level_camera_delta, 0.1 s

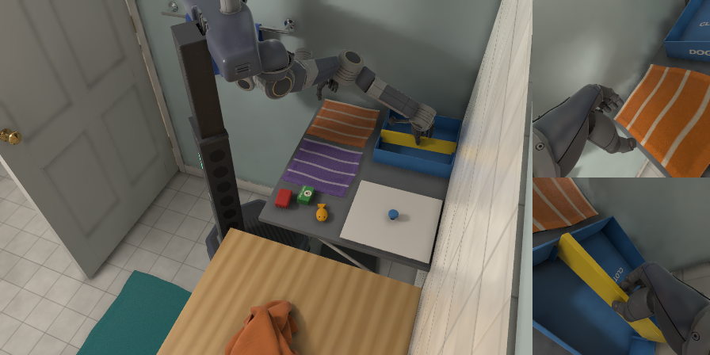R 492 1202 1269, 16 99 -3, 23 0 97, 7, tips 16 34 124, 21 56 126, 5 55 125, -12 51 121, -28 53 109. L 167 1146 1519, 1 100 -1, -78 0 -62, 66, tips 15 -7 125, 21 -87 126, 4 -87 126, -13 -88 122, -27 -86 110. Base. Camera 1275, -5 73 68, 100 7 0

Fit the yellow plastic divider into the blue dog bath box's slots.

R500508500500500500493t500522492i499486495m500497499r500497499l500501500 L500500500500500500499t500500500i500500499m500500500r500500500l500496499 B500500500
